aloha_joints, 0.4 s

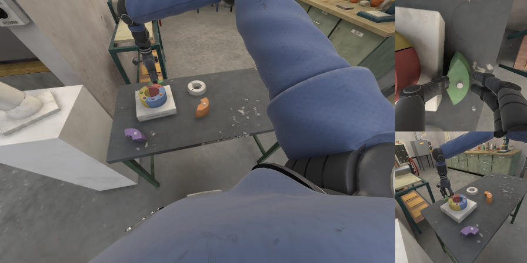R joints 106 13 -117 75 -72 21 153, 907 -25 49, 0 0 -100, 100 -2 0, 44, tips 0 -33 177, 15 33 178, -15 33 178. Torso joints 575. Base. Camera 124 -28 578, 52 -19 -83, -34 -94 0
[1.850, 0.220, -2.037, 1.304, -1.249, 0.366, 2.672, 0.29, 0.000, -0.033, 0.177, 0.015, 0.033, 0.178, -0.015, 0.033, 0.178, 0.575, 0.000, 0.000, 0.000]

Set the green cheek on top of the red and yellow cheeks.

[1.843, 0.218, -2.038, 1.298, -1.245, 0.361, 2.669, 0.12, 0.000, -0.015, 0.171, 0.015, 0.018, 0.174, -0.015, 0.019, 0.175, 0.575, 0.000, 0.000, 0.000]
